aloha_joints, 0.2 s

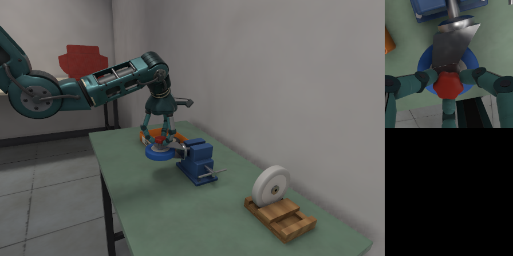R joints -8 24 85 28 -81 137, 544 120 147, -1 0 -100, -59 -81 1, 33, tips 0 -26 152, 21 12 151, -21 12 152. Torso joints 826. Base. Camera 367 -528 446, 38 85 -36, 92 -38 6
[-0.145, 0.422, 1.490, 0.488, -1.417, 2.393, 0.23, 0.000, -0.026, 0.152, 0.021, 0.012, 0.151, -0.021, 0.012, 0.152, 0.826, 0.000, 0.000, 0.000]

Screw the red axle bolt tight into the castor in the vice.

[-0.205, 0.374, 1.571, 0.214, -1.288, 2.832, 0.14, 0.000, -0.027, 0.152, 0.022, 0.013, 0.151, -0.022, 0.012, 0.152, 0.826, 0.000, 0.000, 0.000]
